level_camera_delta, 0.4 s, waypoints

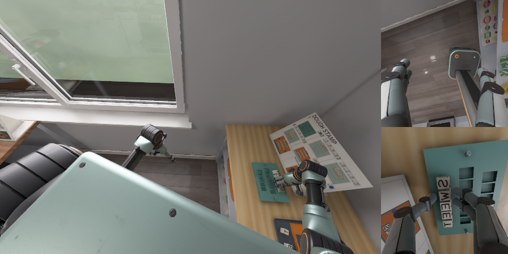R 531 797 160, -2 100 -5, -99 -1 11, 29, tips 0 -24 146, 12 23 147, -12 23 146. L -162 690 288, 0 100 0, 92 0 -39, 126, tips 0 75 145, 12 -74 147, -12 -74 147. Base. Camera 844, 0 81 58, 100 0 0

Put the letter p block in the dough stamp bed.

R520455461501515500500t500500500i500500500m500500500 L500500500 B500500500
